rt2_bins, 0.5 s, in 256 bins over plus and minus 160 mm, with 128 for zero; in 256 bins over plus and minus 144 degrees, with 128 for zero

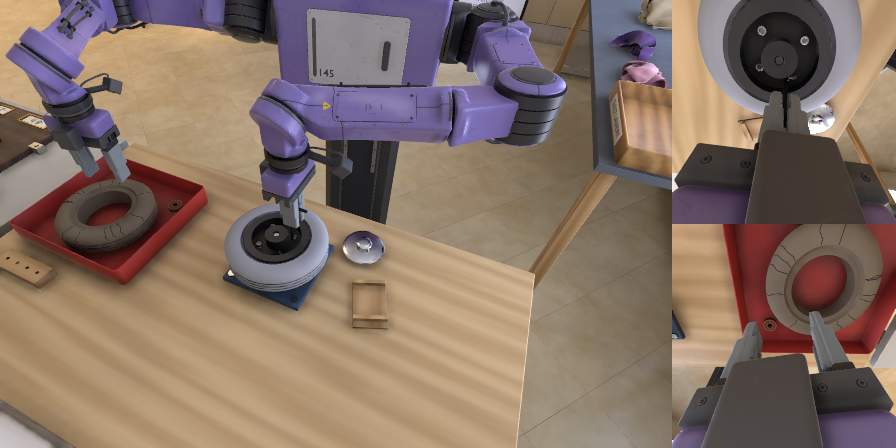R 430 -420 171, 0 0 -100, 0 -100 0, 56. L 441 -48 145, 0 0 -100, -98 19 0, 8. Base. Camera 888 120 637, -67 -13 -73, -21 98 2

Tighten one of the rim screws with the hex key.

0 128 128 128 128 128 128 102 126 129 129 128 128 128 255 128 128 128
